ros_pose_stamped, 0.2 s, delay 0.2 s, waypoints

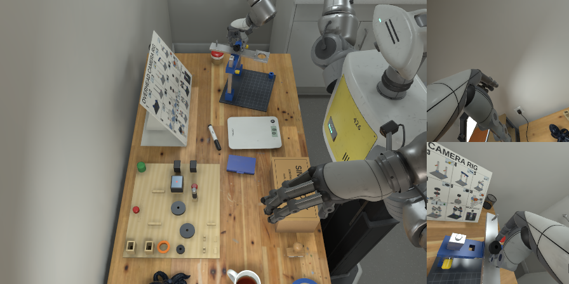R 284 -657 236, -2 1 -100, 66 -75 -2, 20, tips 14 25 134, 16 75 136, 7 47 80, -11 44 71. L 385 287 659, 49 3 -87, -87 -1 -49, 104, tips 9 10 133, 25 -112 135, 6 -113 135, -11 -113 131. Base. Camera 571 541 1229, -9 -58 -81, -99 16 0
right_pose: {position: {x: 0.2838, y: -0.6572, z: 0.2362}, orientation: {x: -0.936, y: -0.353, z: 0.007, w: 0.006}}
right_gripper: {position: 0.0197}
right_thumb: {thumb_x: 0.0144, thumb_y: 0.0253, thumb_z: 0.1340}
right_index: {index_x: 0.0165, index_y: 0.0754, index_z: 0.1359}
right_middle: {middle_x: 0.0072, middle_y: 0.0471, middle_z: 0.0801}
right_ring: {ring_x: -0.0107, ring_y: 0.0437, ring_z: 0.0709}
left_pose: {position: {x: 0.3849, y: 0.2873, z: 0.6585}, orientation: {x: -0.691, y: 0.677, z: -0.168, w: 0.189}}
left_gripper: {position: 0.1037}
left_thumb: {thumb_x: 0.0088, thumb_y: 0.0100, thumb_z: 0.1331}
left_index: {index_x: 0.0249, index_y: -0.1124, index_z: 0.1349}
left_middle: {middle_x: 0.0065, middle_y: -0.1126, middle_z: 0.1353}
left_ring: {ring_x: -0.0113, ring_y: -0.1132, ring_z: 0.1313}
base: {forward: 0.0000, left: 0.0000, turn_left: 0.000}

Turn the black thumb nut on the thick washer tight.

right_pose: {position: {x: 0.2832, y: -0.6570, z: 0.2365}, orientation: {x: -0.936, y: -0.352, z: 0.006, w: 0.006}}
right_gripper: {position: 0.0000}
right_thumb: {thumb_x: 0.0158, thumb_y: 0.0339, thumb_z: 0.1346}
right_index: {index_x: 0.0165, index_y: 0.0684, index_z: 0.1349}
right_middle: {middle_x: 0.0072, middle_y: 0.0472, middle_z: 0.0803}
right_ring: {ring_x: -0.0107, ring_y: 0.0437, ring_z: 0.0705}
left_pose: {position: {x: 0.3839, y: 0.2873, z: 0.6588}, orientation: {x: -0.691, y: 0.678, z: -0.165, w: 0.187}}
